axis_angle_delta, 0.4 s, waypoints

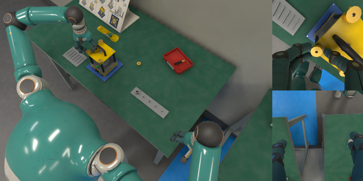R 322 -427 204, 1 1 -100, 0 100 1, 126, tips 0 -75 146, 12 74 147, -12 74 147. L 422 257 152, 0 -1 -100, 61 -79 0, 24, tips 0 21 145, 12 -20 147, -12 -20 147. Base. Camera 97 -376 968, 33 31 -89, 65 -76 -2

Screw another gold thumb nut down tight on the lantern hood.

right position: 0.0 0.0 0.0; index: 0.0 0.0 0.0
left rotation: -0.01 0.02 1.00 5.8; gripper: 1.7; thumb: 0.0 -0.4 0.0; index: 0.0 0.3 -0.1; middle: 0.0 0.3 0.0
base: 0.0 0.0 0.0
